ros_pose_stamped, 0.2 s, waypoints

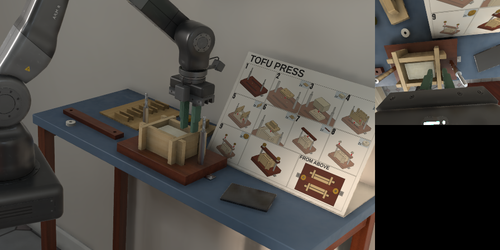R 509 -64 113, 0 0 -100, 35 -94 0, 24. Camera -157 -1283 698, 44 81 -39, 89 -45 7
pose: {position: {x: 0.5092, y: -0.0635, z: 0.1133}, orientation: {x: 0.984, y: 0.177, z: 0.001, w: 0.002}}
gripper: {position: 0.0240}

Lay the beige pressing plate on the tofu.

pose: {position: {x: 0.5296, y: -0.0367, z: 0.1338}, orientation: {x: 0.984, y: 0.176, z: 0.002, w: 0.002}}
gripper: {position: 0.0420}
